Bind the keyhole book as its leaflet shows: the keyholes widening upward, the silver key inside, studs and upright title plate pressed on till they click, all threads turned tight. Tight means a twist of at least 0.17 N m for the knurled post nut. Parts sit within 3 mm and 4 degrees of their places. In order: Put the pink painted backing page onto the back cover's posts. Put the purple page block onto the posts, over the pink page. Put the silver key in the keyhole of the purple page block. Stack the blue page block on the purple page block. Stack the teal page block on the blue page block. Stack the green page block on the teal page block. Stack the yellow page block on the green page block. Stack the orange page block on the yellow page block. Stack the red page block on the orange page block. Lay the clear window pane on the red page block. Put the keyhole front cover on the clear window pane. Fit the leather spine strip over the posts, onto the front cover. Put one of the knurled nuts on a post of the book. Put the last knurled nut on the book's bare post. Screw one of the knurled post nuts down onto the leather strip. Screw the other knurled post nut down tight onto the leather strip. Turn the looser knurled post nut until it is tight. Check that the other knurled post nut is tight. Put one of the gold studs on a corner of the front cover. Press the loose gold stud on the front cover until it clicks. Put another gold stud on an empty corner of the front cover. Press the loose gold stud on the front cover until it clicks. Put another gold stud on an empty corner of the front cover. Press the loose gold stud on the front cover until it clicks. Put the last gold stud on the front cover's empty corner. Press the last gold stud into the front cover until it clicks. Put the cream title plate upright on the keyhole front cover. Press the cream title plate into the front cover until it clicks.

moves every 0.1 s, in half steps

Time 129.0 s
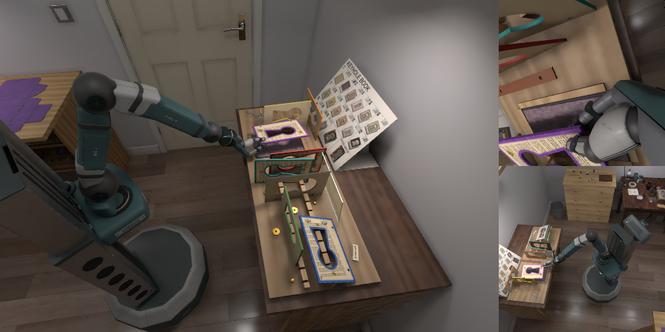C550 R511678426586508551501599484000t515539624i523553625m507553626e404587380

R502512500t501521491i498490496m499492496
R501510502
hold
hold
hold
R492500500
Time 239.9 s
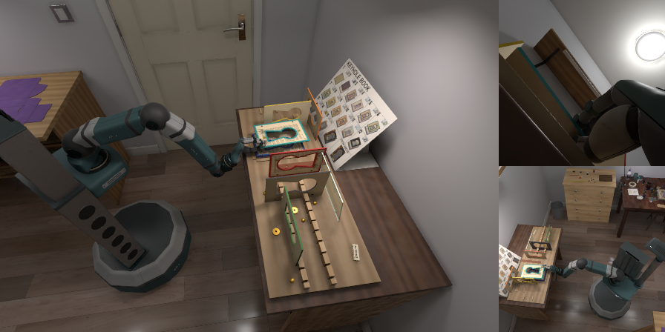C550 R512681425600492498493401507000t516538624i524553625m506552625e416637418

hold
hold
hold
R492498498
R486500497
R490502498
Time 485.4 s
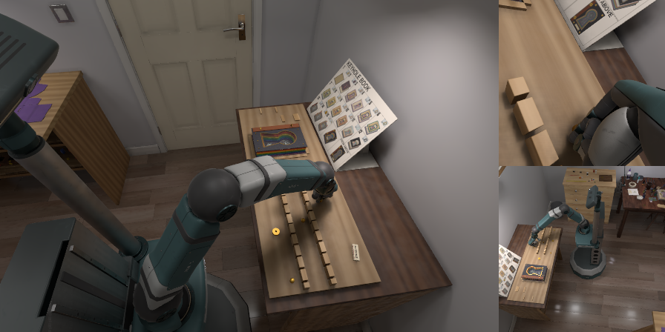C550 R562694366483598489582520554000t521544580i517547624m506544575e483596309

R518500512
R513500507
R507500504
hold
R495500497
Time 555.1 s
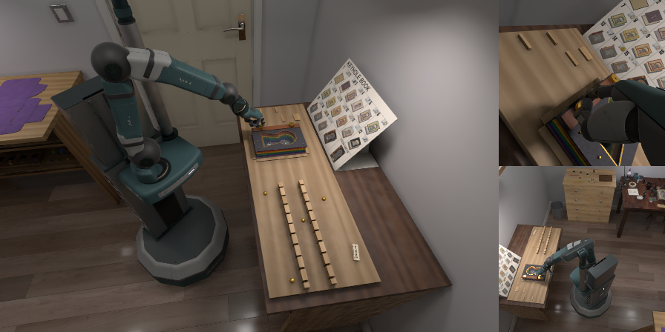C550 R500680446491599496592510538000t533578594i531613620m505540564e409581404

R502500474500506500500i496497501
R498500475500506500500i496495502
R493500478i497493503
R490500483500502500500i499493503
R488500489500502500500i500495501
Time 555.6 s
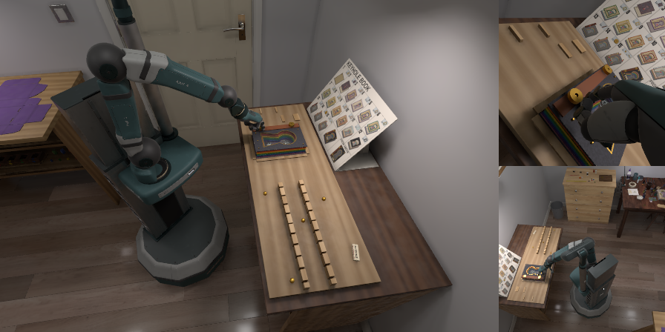C550 R499680441491600497594510534000t533578594i527608622m505540564e406580403

R487500493i501499500
R484500498500498500500i502503499
R485500505
R487500509500496500500
R489500514500494500500
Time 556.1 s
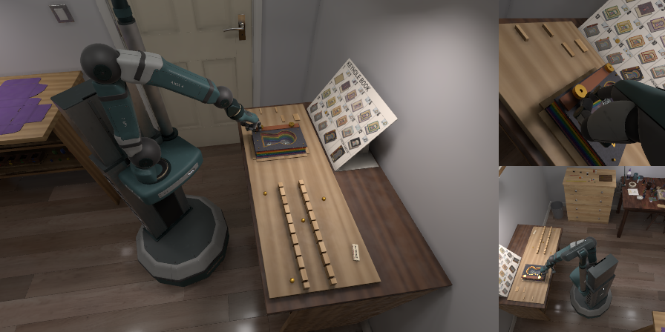C550 R496680440491600497593510535000t533578594i526609622m505540564e403580402

R489500520500494500500
R492500525500492500500i503501499
R497502530i504504498
R501502529500494502500i505505498
R507500524500494500500i506508497
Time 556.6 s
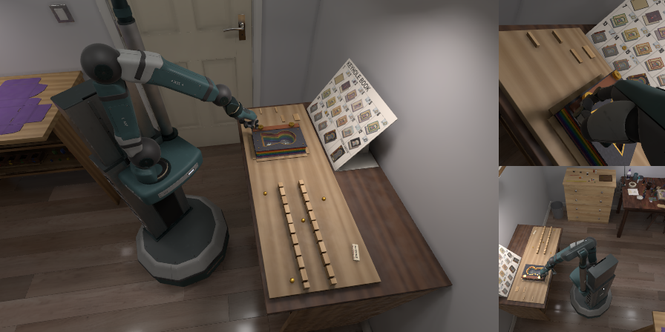C550 R494680445491600496592510539000t533578594i526602623m505540564e404580402

R511500521i506510497
R515500516i503511496
R513500507i500503499
R515500499500502500500i498499501
R514500493i497497501
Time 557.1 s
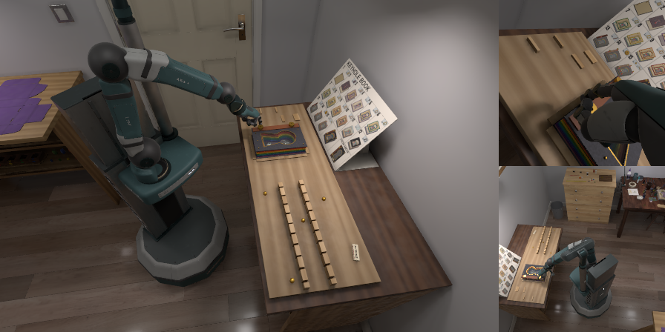C550 R497680448491600496591510540000t533578594i531612620m505540564e408581404

R513500491500504500500i498498501
R511500486500504500500i498498501
R509500480500506500500
R506500475500506500500i497497501
R502500474500506500500
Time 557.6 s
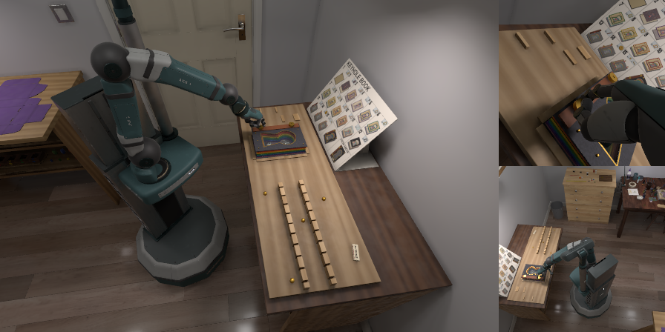C550 R500680445491600496593510537000t533578594i531614620m505540564e409581404

R498500475500506500500i496494502
R493500478
R488500483500504500500i498494502
R488500489i500498501
R487502493i502501500
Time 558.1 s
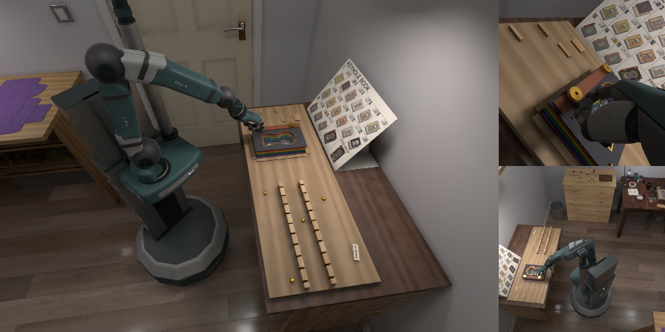C550 R498680440491600497594509533000t533578594i527608622m505540564e406580403

R486500499500498502500
R485498505500496500500
R486500509500496500500
R489500514500494500500i501501500
R490500516i503501500
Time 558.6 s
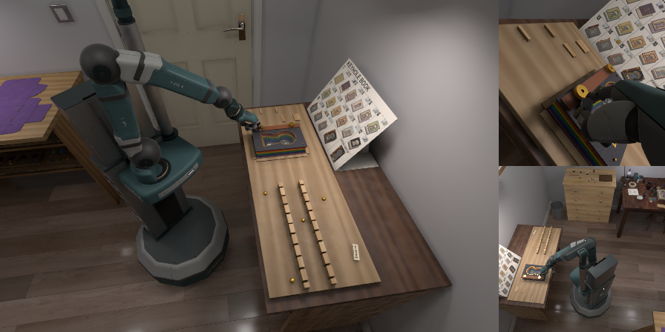C550 R495680441491600497593509535000t533578594i525609622m505540564e403580402

Ri503501499
hold
R500502508i505504498
Ri505504499
Ri506506498
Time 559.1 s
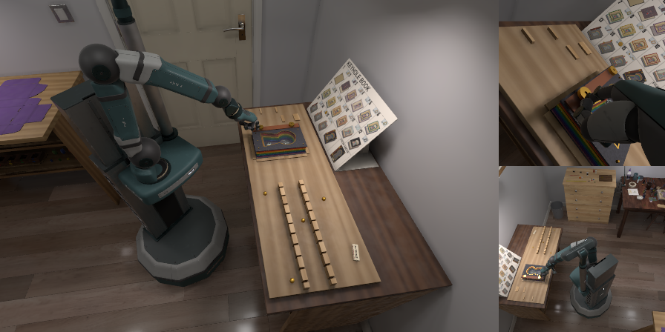C550 R494680442491600497593509536000t533578594i527606622m505540564e403580402

Ri505506498
R500500510500496500500i505507497
R500500518i504508497
R503498523500494500500
R507498524500494500500i503510496
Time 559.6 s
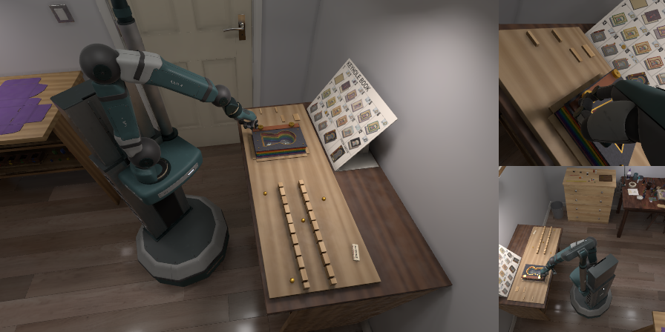C550 R494680444491600496592510539000t533578594i531606623m505540564e403580402

R509500521500496500500
R511500515i501507497
R514500510i498501500
R513500505i497496502
R515500499i497495502
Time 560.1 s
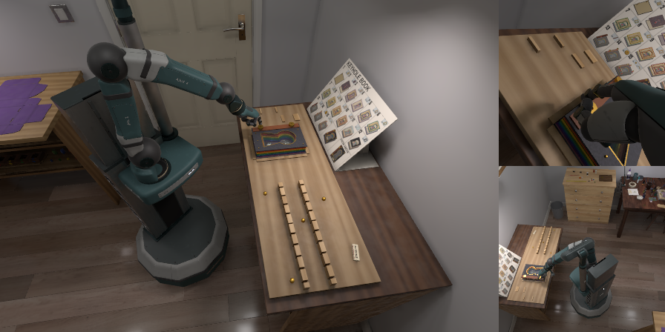C550 R497680448491600496591510540000t533578594i531614620m505540564e407580404

R514500495500502500500
R513500489500504500500
R512500482500506500500i498498501
R509500480500506500500
R506500477500506500500i496497501
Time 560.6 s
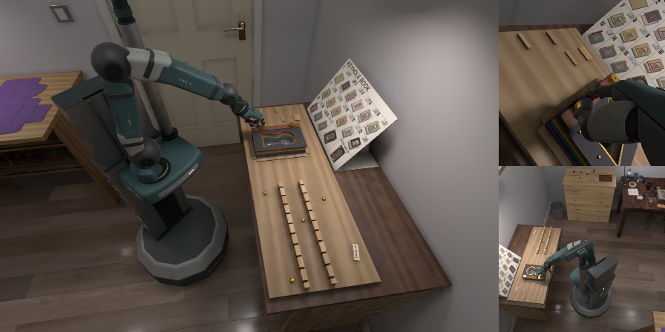C550 R500680446491600496592510537000t533578594i531613620m505540564e409581404

R500500473500506500500
R496500474500506500500i497494502
R491502477
R490500483500502500500i499494502
R488500491i501499501
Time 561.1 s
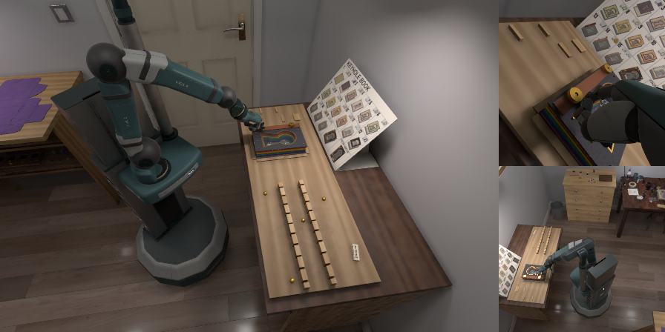C550 R499680440491600497594510534000t533578594i527608622m505540564e406580403

R487500495i501502500
R485500501
R485500505500498500500i501501499
R485500511500496500500
R488500516500494500500
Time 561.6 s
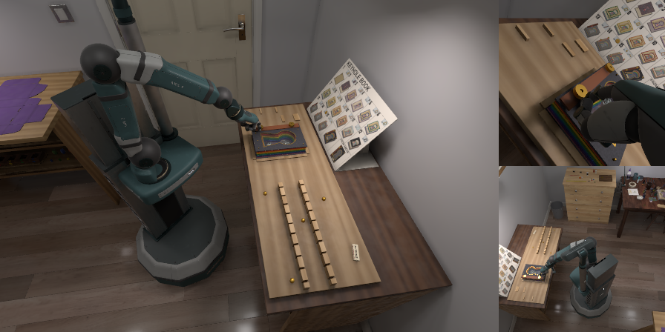C550 R495680440491600497593509535000t533578594i526609621m505540564e403580402

R491500520500494500500i503501500
R494500525500492500500i503501500
R499500529500492502500i504503499
R504500528500494502500i505505498
R509500525500496500500i505506498
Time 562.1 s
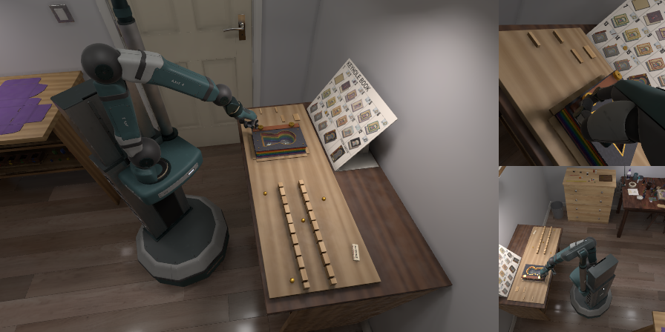C550 R494680445491599496591510539000t533578594i527602624m505540564e404580402

R512500519500496500500i504508497
R514500511i502508497
R513500505i499503499
R515500499500502498500i498500500
R516500494500504498500i498498501
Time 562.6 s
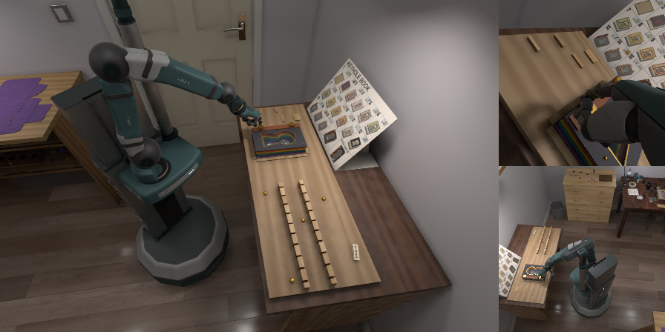C550 R498680448491599496591510540000t533578594i530611621m505540564e408581404

R513500489500504500500
R510500484500506500500
R507500479500506500500i497498501
R506500475500506500500
R502500474500506500500i496496502
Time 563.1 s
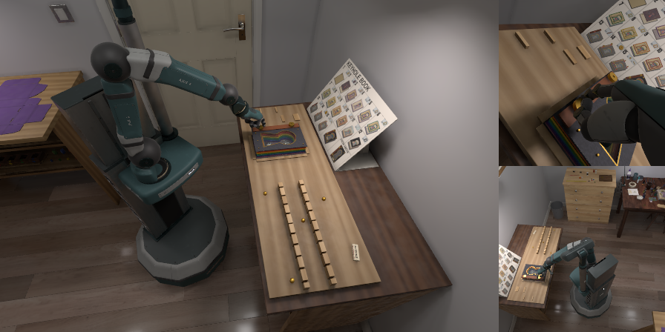C550 R500680445491600496593510537000t533578594i531614620m505540564e409581404

R496500474500506500500i496494502
R491502477i497493503
R490500483i499494502
R488500491500502500500i500498501
R485500494i502502499
